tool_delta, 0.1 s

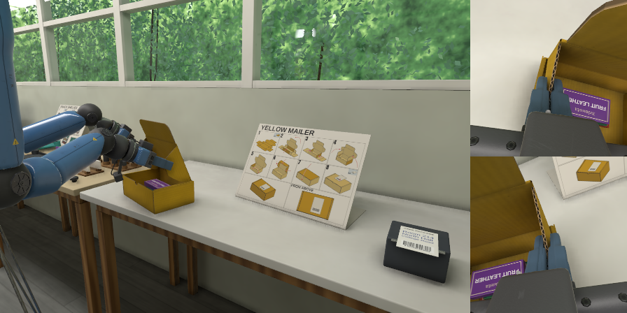R -220 252 948, 70 45 55, 61 3 -79, 6. L -362 242 1106, 52 66 54, 73 -3 -68, 6. Base. Camera 405, 0 23 97, 100 -1 0

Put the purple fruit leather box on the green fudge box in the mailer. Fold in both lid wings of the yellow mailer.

R479502499503519499494 L479497503497520503494 B500500500
